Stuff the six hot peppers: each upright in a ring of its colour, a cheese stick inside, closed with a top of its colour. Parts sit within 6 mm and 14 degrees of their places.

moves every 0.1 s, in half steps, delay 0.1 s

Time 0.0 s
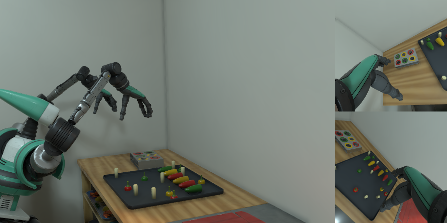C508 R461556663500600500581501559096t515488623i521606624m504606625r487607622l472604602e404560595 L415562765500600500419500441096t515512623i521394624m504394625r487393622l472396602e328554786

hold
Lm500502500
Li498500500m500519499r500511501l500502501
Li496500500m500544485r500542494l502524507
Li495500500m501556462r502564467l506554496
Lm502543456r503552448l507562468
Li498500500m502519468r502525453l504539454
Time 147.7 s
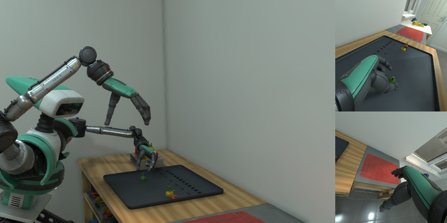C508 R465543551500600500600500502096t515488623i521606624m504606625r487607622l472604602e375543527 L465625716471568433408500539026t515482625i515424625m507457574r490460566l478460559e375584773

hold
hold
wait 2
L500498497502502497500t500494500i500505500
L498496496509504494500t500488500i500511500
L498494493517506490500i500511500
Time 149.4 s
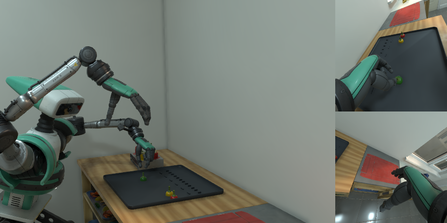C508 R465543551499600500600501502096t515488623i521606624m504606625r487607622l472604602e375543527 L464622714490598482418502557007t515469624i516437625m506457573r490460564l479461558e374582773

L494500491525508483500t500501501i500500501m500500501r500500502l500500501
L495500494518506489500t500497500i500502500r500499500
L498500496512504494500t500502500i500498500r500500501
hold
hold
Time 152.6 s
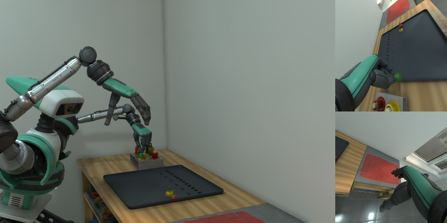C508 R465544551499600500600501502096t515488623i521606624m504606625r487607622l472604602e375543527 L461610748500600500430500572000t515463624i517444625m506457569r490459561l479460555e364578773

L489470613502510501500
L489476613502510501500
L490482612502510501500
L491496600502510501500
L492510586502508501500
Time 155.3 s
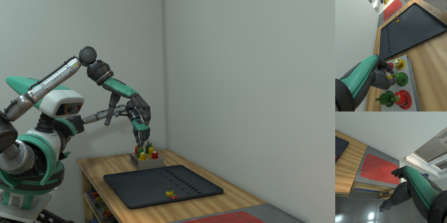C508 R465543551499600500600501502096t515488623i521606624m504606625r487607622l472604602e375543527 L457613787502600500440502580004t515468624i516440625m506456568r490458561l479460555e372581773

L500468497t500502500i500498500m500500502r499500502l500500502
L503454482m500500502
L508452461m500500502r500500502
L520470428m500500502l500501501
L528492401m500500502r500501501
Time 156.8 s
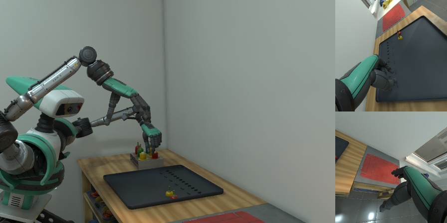C508 R465543551499600500600501502096t515488623i521606624m504606625r487607622l472604602e375543527 L473609731502600500440501580008t515470624i516437625m506456574r490460566l479461560e384585771

L530516388
L531516389
L531516389
L531516386
L531516386
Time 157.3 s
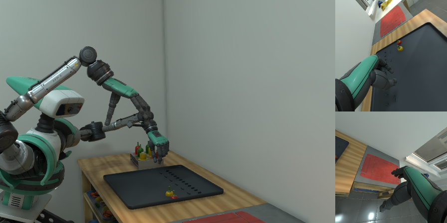C508 R465543551499600500600501502096t515488623i521606624m504606625r487607622l472604602e375543527 L482614699501600500441501581008t515470624i516437625m506456574r490460566l479461560e402590764

L531518386e572508446
L530518388499498502500
L530516388
L530516388
L531514389
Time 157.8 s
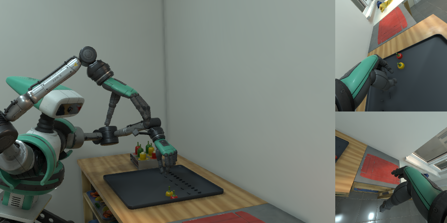C508 R465543551500600500600500502096t515488623i521606624m504606625r487607622l472604602e375543527 L490619671500600500440500580008t515470624i516437625m506456574r490460566l479461560e421593750

L529512400
L524510416e539496437
L516506440
L511502461
hold
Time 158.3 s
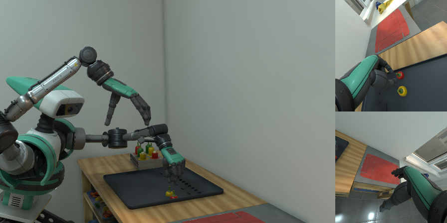C508 R465544551499600500600501502096t515488623i521606624m504606625r487607622l472604602e375544527 L497622647500600500440500580008t515470624i516437625m506456574r490460566l479461560e434593732

L501500496
hold
L500500500
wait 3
L502512501
L503526502
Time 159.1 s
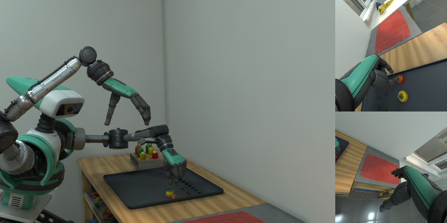C508 R465544551499600500600501502096t515488623i521606624m504606625r487607622l472604602e375544527 L498622645500600499440501580008t515470624i516437625m506456574r490460566l479461560e434593730

L503536502502502501500
L503536502t500497500i500503500
L500530500t500495500i500505500
L499520502t500495500i500505500
L500508500t500495500i500505500
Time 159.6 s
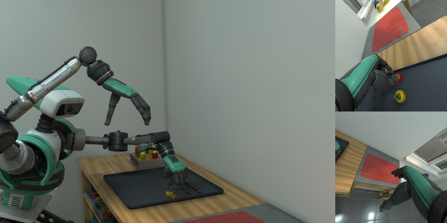C508 R465544551499600500600501502096t515488623i521606624m504606625r487607622l472604602e375544527 L499630645500600500441500581005t515468624i516439626m506456574r490460566l479461560e434596730

L500502500t500497499i500504499l500500499
Lt501495499i501505499m500500498r500499498l500500498
Lt500499499i500502499m500500501r500499500l500501500
Lt500496499i500504499m500500499r500500499l500500499
Li501504499m500500497r500500498l500500498
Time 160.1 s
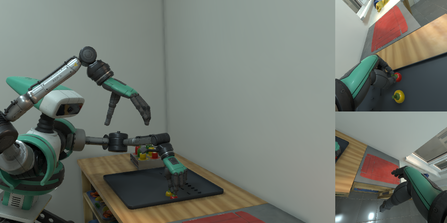C508 R465544551499600500600501502096t515488623i521606624m504606625r487607622l472604602e375544527 L499631645500600500441500581000t515464624i516444625m506456573r490460565l479461559e434597730

L500496500r500500497
L500484500m500500497r500500497l501500498
L499466502m500500498r500499498l500499498
L498442506500498500500m500500498r500499498
L496428519500494500500e499464512
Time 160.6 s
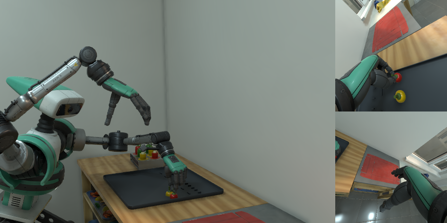C508 R465544551499600500600501502096t515488623i521606624m504606625r487607622l472604602e375544527 L499628645500600500441500581000t515463624i517445625m506456570r490460562l479460556e434596730

L490440555500486500500
L486462591500478500500
L481480615500470500500
L481482617500468500500
L479486616500468500500e439488577
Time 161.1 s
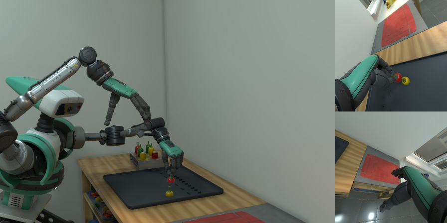C508 R465544551499600500600501502096t515488623i521606624m504606625r487607622l472604602e375543527 L496616661500600500430501571000t515463624i517445625m506456568r490459561l478460555e428591742

L481486615502468501500
L482486616502466501500
L482486616500464500500
L481488617499464502500
L479488616499464502500t502496499
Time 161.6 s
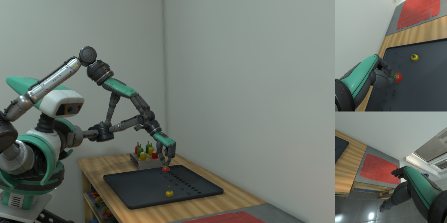C508 R465544551499600500600501502096t515488623i521606624m504606625r487607622l472604602e375543527 L491612691501600500412501547000t515463624i517445625m506456568r490459561l478460555e411588759

L479488616502464501500
L481490615502464501500
L482490616502464501500
L482490616500464500500
L481490617500464500500
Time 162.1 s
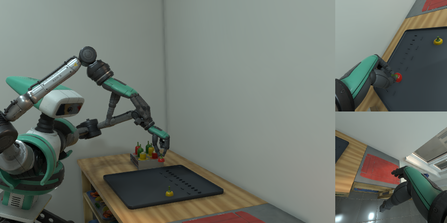C508 R465544551499600500600501502096t515488623i521606624m504606625r487607622l472604602e375543527 L486609720500600500401500517000t516463624i517445625m506456568r490459561l478460555e393586769

L481490617500464500500
L482492616502466501500
L482494616502466501500
L481496615500468500500
L481496615501468498500
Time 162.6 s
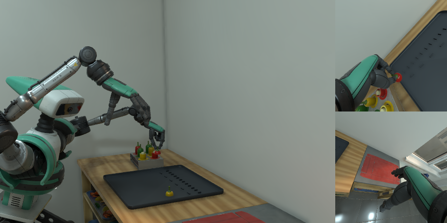C508 R465543551500600500600500502096t515488623i521606624m504606625r487607622l472604602e375543527 L481608750500600500401500486000t516463624i517445625m506456568r490459561l478460555e378582772

L482498606501472498500
L485500588502478501500
L488502563502484501500
L493502540500490500500
L497500518
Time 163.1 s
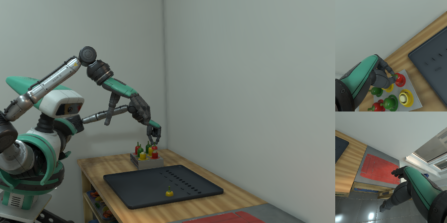C508 R465543551500600500600500502096t515488623i521606624m504606625r487607622l472604602e375543527 L476607774500600500406500465000t516463624i517445625m506456568r490459561l478460555e371580773

L498500506
hold
L500500500
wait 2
L502510501504500498500
L502520501508500496500
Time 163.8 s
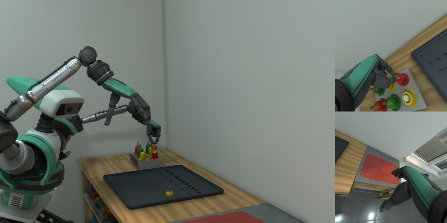C508 R465544551499600500600501502096t515488623i521606624m504606625r487607622l472604602e375543527 L476608777501600500407501463000t516463624i517445625m506456568r490459561l478460555e370580773

L502524501t500497499
L500518500i500503499
L500512500t500499500i500501500
L500508500t500501500i500499500
Li500499500
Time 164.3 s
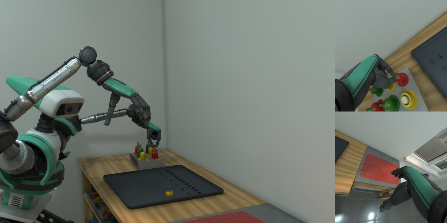C508 R465544551499600500600501502096t515488623i521606624m504606625r487607622l472604602e375543527 L477612777502600503407503463000t516463624i516444626m506456568r490459561l478460555e369579773

Lt500502500i500498500
Lt501503500i500497500
Lt501503500i500496500
Lt500502500i499496500m500500502r500500502l500500502
L500496500t499501500m500501503l501501503
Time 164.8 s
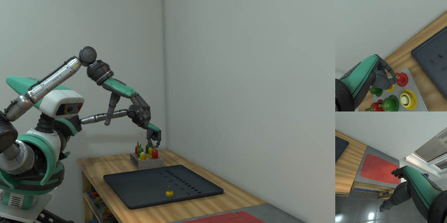C508 R465543551500600500600500502096t515488623i521606624m504606625r487607622l472604602e375543527 L477613777502600503407503463003t516467624i516441626m506456568r490459561l478460555e369579773

L500484500m500501504
L499472494t499502500i499498500r500500502l501501502
L502470470500498500500m500500502r500500502
L506476440498494499500m500499502l500500501
L512490412498490499500r500500502l500500501
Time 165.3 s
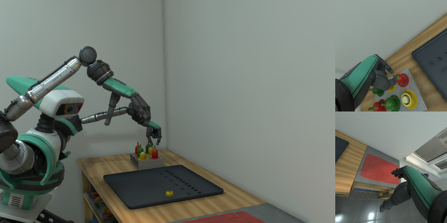C508 R465543551500600500600500502096t515488623i521606624m504606625r487607622l472604602e375543527 L477609775503600503407503463006t515469624i515438626m507457573r490459564l479461558e370580773

L514502399500488500500r500501501
L516510390499488502500r500501501e557514497
L516512390499486502500e564512490
L516512390500486500500
L513516391499486502500
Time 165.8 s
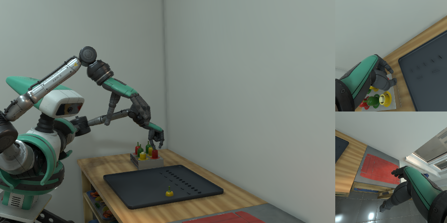C508 R465543551499600500600501502096t515488623i521606624m504606625r487607622l472604602e375543527 L480609753502600502411503454007t515469624i515437626m507456574r490460566l479461559e382583772

L513516391499486502500
L516516390497486500500
L516516390497486500500
L515516392499486502500e591512447
L515516392500484500500e588508440
